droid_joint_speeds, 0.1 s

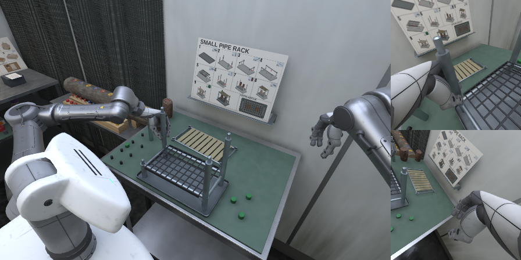R joints 91 86 -54 107 104 -78 20, 607 -333 337, -1 0 -100, 88 47 -1, 35, tips 14 25 134, 26 77 136, 6 76 135, -11 43 71. L joints 53 82 -41 130 80 -55 58, 581 230 147, -7 -37 -93, -97 25 -3, 14, tips 16 -34 134, 26 -64 135, 6 -66 135, -11 -47 60. Torso joints 660. Base. Camera -1 -262 745, 69 40 -60, 52 -85 4

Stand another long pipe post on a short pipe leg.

[0.00, 0.00, 0.00, 0.00, 0.00, 0.00, 0.00, 0.66, 0.000, 0.000, 0.000, 0.000, 0.000, 0.000, 0.000, 0.000, 0.000, 0.000, 0.000, 0.000, 0.00, 0.00, 0.00, 0.00, 0.00, 0.00, 0.00, 0.99, 0.000, 0.000, 0.000, 0.000, 0.000, 0.000, 0.000, 0.000, 0.000, 0.000, 0.000, 0.000, 0.000, 0.000, 0.000, 0.00]
